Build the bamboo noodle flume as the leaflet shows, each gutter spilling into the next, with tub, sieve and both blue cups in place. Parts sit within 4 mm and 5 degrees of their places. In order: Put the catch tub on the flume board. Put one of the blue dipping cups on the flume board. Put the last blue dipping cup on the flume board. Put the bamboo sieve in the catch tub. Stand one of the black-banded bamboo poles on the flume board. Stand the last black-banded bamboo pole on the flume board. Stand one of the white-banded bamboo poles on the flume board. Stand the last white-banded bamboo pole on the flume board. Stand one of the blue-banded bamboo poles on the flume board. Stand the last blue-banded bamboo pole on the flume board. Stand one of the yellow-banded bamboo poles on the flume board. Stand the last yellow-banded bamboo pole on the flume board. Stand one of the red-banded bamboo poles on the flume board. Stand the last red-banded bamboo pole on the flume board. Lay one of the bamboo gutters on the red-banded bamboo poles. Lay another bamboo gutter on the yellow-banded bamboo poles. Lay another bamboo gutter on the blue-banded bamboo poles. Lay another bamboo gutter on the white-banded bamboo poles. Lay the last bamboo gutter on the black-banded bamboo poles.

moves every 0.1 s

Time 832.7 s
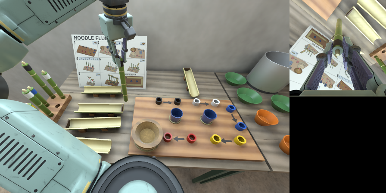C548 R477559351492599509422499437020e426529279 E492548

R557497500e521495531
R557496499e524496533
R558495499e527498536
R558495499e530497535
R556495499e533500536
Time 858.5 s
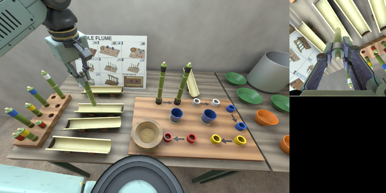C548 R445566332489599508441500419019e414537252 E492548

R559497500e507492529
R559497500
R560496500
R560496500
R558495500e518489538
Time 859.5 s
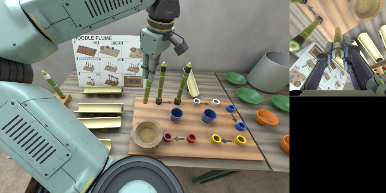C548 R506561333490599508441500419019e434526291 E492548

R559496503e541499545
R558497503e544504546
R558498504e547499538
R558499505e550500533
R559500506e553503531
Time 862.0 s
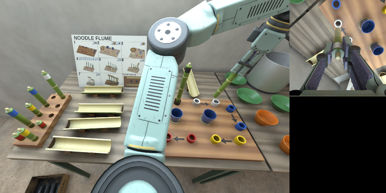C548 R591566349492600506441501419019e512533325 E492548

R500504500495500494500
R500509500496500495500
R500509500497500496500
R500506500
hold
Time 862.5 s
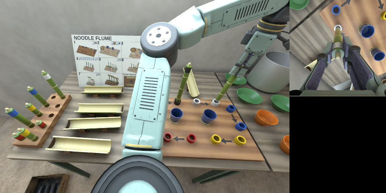C548 R591569349500600500441500419019e508537328 E492548

hold
hold
R500504500
R500509500
R500513500
R500514500
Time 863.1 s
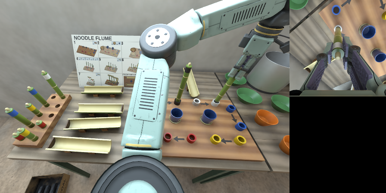C548 R591572349500600500441500419019e507538328 E492548

R500514499
R500514499
R500512500
R500509500
R500506500
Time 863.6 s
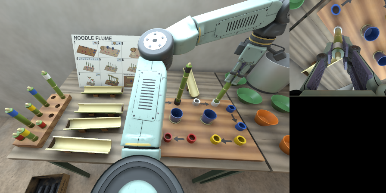C548 R591579349500600500441500419019e506541330 E492548

R500503500
hold
R500501500
hold
hold
R500501501500500500521
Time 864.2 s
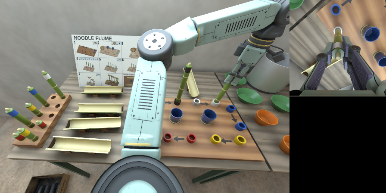C548 R591579349500600501441501419019e506541330 E492548

hold
hold
hold
hold
hold
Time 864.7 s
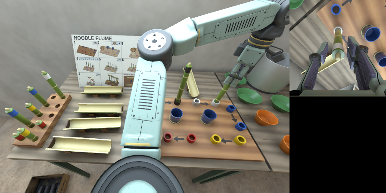C548 R591580349500600501441501419040e506541330 E492548

hold
hold
hold
hold
R500495500
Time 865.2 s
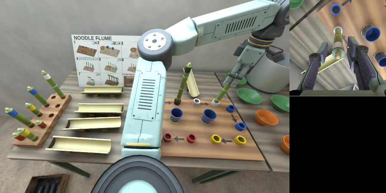C548 R591580349500600501441501419040e506541330 E492548

R500488499
R500477499
R500469500
R498469501
R494473503
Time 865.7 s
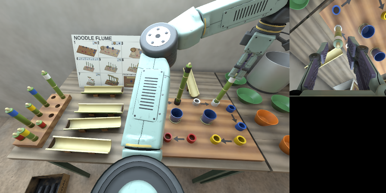C548 R591568349500600500441501419040e508536327 E492548

R482478510
R469481516
R458487521
R452491523
R448494525
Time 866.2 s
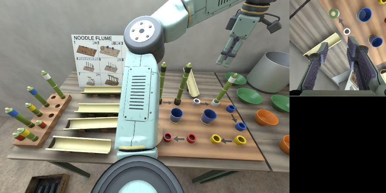C548 R574559357500600501441501419040e496533327 E492548

R447496524
R446499522
R445500521
R445501519
R444502517
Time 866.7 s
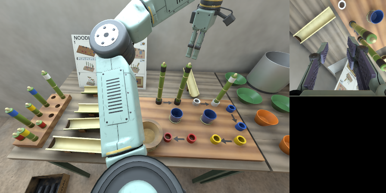C548 R546559368501600501441501419040e476535325 E492548

R443504513
R444505510
R443506506
R441506503
R441505500e460502478
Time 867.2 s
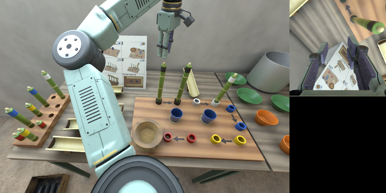C548 R520561372501600501441501419040e454539318 E492548

R442504498e462496472
R442504495e464498472
R442503494
R443503494
R442502494e473496469
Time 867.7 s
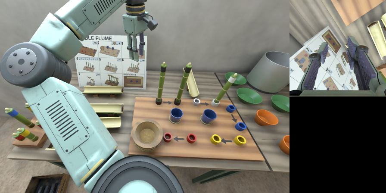C548 R489563370501600501441501419040e436540304 E492548

R443501493e476493467
R443499492
R442499493
R441499493
R443499493e488494474
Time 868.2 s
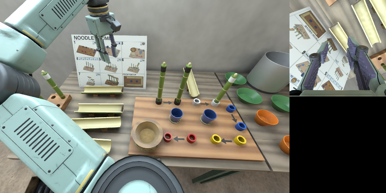C548 R457563365501600501441501419040e425540290 E492548

R442498493e490491474
R441497493e491495479
R442498493
R442500493
R443499493
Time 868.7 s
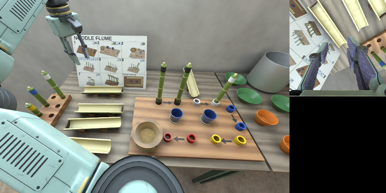C548 R427562361501600501441501419040e420540280 E492548

R442500493
R442501493
R443502493
R444503494
R451506495
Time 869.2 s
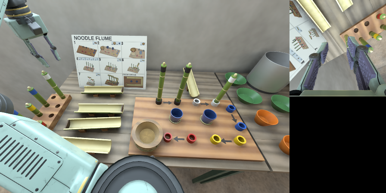C548 R397563357501600501441501419040e419541279 E492548

R460509496
R473509497
R485508499
hold
R499502501
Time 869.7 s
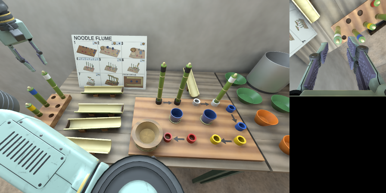C548 R384567356501600501441501419040e419543281 E492548

hold
hold
R501505500
R501511500
R500519500
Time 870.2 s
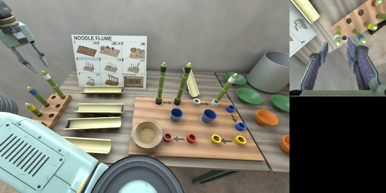C548 R385570356500600501441500419040e418544280 E492548

R500526500
R500527500
R500525500
R499519500
R500515500
